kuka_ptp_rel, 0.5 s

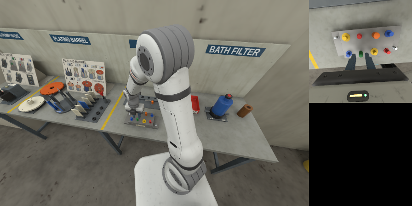R joints -26 20 126 0 35 47, 430 179 92, -1 0 -100, -36 -93 0, 28. Torso joints 514. Camera 1 135 694, 66 -13 -74, -19 -98 0

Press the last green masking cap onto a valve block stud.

PTP_REL {A1 4.42, A2 8.29, A3 -16.13, A4 -0.06, A5 7.81, A6 -23.39}
